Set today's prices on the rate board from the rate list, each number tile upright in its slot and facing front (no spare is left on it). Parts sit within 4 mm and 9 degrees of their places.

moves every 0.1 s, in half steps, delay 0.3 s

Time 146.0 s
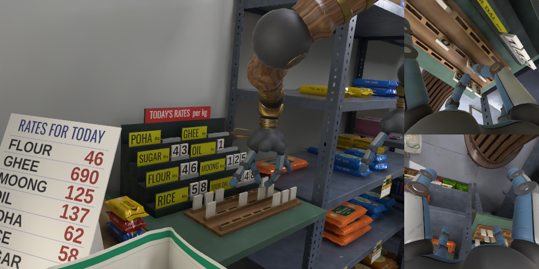C511 R652562480500600500402500482195t500390679i609500679m500609679r391500679e755496492 L557586501500600500436500577016t500518679i645500658m500482679r354500657e537482404

L502528498m500501500
L504528498t500497498i498500502m500506497r503500502
L502520498t500498500i501500500m500503500r501500500
L502508498t500496500m500505500r499500499
Lt500497501
L502498496t500496500m500505500
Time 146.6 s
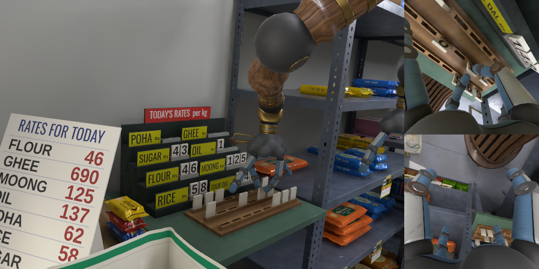C511 R652562480500600500402500482195t500390679i609500679m500609679r391500679e755496492 L558591501500600500436501577014t500517679i645500658m500484679r355500658e538484405

Lt500495500m500505500
L502498498500498500500t500499500m500503500
Lt500498498i499500500m500505496r502500502
Lt500497497i496500503m500507495r507500506
Lt500494497i494500505m500508495r507500506
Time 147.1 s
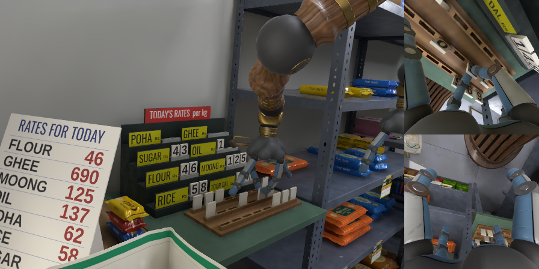C511 R652562480500600500402500482195t500390679i609500679m500609679r391500679e755496492 L558592501500600500436500577004t500512679i645500658m500489680r354500657e539485405

Li496500503m500507497r508500506
L502492498i498500501r508500506
L502472498r508500506
L500450500500496500500i502500499r508500505
L498428508500484500500r507500505
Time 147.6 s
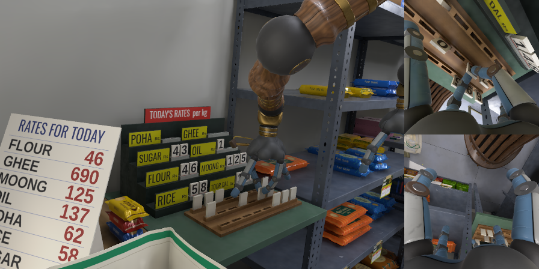C511 R652562480500600500402500482195t500390679i609500679m500609679r391500679e755496492 L558592501500600500435501576003t500512679i636500666m500489679r360500663e539485405

L498416514500472500500
L493426520500454500500r504500502
L491446524500438500500
L489458526498424500500
L489462528498418500500
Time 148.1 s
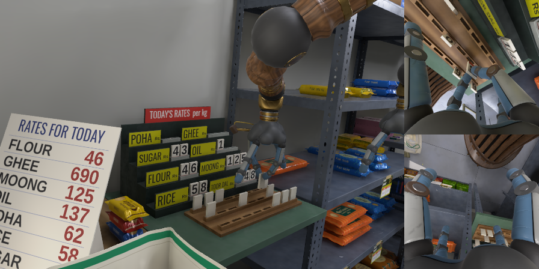C511 R652562480500600500402500482195t500390679i609500679m500609679r391500679e755496492 L557578503500600500427500568003t500512679i634500667m500489679r371500670e536481403

L489466530500414500500
L489470530500414502500
L487472532500414502500
L487472534500414502500e521516539
L485474534500414502500
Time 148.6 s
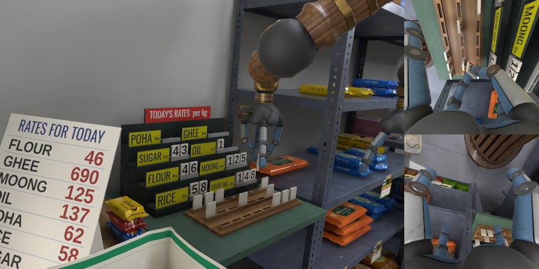C511 R652562480500600500402500482195t500390679i609500679m500609679r391500679e755496492 L553566510501600500400501503003t500512679i635500667m500489679r374500671e541487406

L485478536500414500500
L485480538500414500500
L483480538500414502500
L485482538502416502500e519502545
L483486538502416502500e515498544
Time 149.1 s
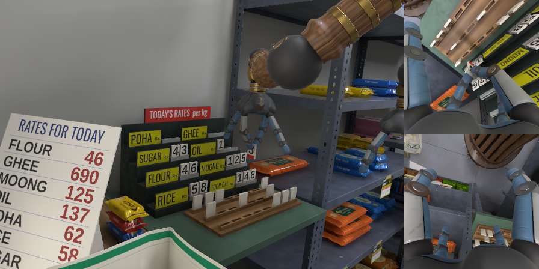C511 R652562480500600500402500482195t500390679i609500679m500609679r391500679e755497492 L549559520501600500430500428003t500512679i635500667m500489679r374500671e548493415

L481488538500414502500e517498548
L483488540500412502500e519496551
L481490546502416502500e517488554
L475494553502426502500
L464504565500444502500
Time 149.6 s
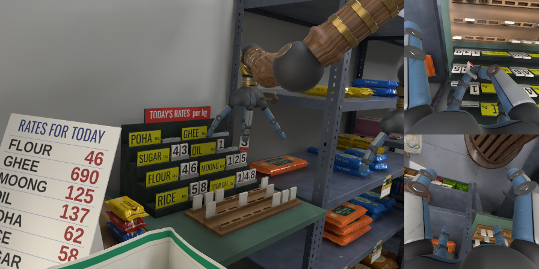C511 R652562480500600500402500482195t500390679i609500679m500609679r391500679e755497492 L543556531501600499506499400003t500512679i635500667m500489679r374500671e553494427

L458512573502464502500
L464516561502482502500
L475516537
L490508516504500504500
L498500502
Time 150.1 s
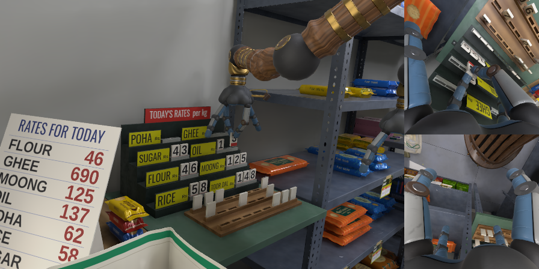C511 R652562480500600500402500482195t500390679i609500679m500609679r391500679e755496492 L534557547501600499563498422003t500512679i635500667m500489679r374500671e557487446

hold
hold
hold
L502500498
L504502498502500502500
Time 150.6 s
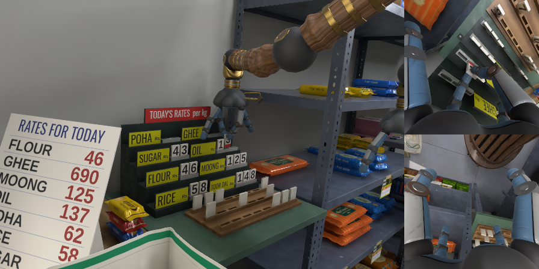C511 R652562480500600500402500482195t500390679i609500679m500609679r391500679e755497492 L531559553500600500565500424003t500512679i635500667m500489679r374500671e557483451

L504504498
L504508496
L502508496
L502508498
L502504498
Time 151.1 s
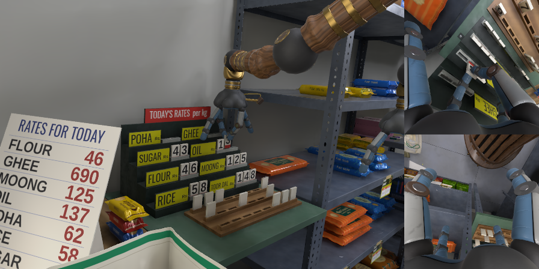C511 R652562480500600500402500482195t500390679i609500679m500609679r391500679e755497492 L531560553499600501565501424003t500512679i635500667m500489679r374500671e558484451

Lt500496498i499500501m500508495
hold
L504496498
hold
hold
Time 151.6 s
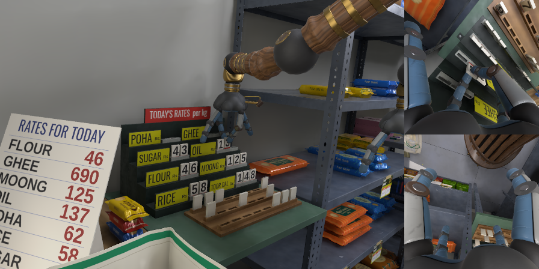C511 R652562480500600500402500482195t500390679i609500679m500609679r391500679e755496492 L531563553499600501565501424003t500512679i635500667m500489679r374500671e558484451

hold
L504496498
hold
hold
hold
Lt500498499m500504498
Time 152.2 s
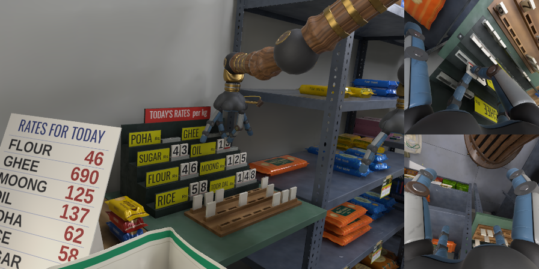C511 R652562480500600500402500482195t500390679i609500679m500609679r391500679e755496492 L531562553499600501565501424003t500512679i634500668m500490679r374500671e558484451

Lt500499500m500501500
Lt500501500m500499500
Lt500502500m500498500
Lt500503499m500498499
Lm500497499
Li503500498m500497500r495500497
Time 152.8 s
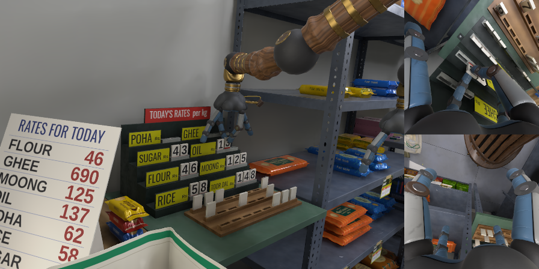C511 R652562480500600500402500482195t500390679i609500679m500609679r391500679e755496492 L531562553499600501565501424005t500513680i634500668m500488680r374500671e558484451

Li507500494r489500493
L504488496500502500500t500502500i509500492m500496500r485500490
L504474494500504500500i508500493m500497500r486500490
L514468482500510500500i507500494
L531474463500520500500r495500496e489518464
